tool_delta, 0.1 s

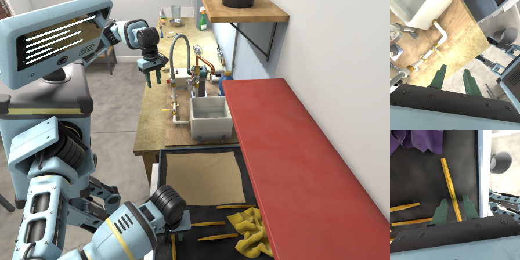R -67 733 300, -1 100 -1, -99 -1 -13, 36. L -189 536 923, 0 100 0, -76 0 -65, 41. Base. Camera 746, 0 67 74, 100 0 0

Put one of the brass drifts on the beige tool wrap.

R500500500500500500464 L500500500 B500500500
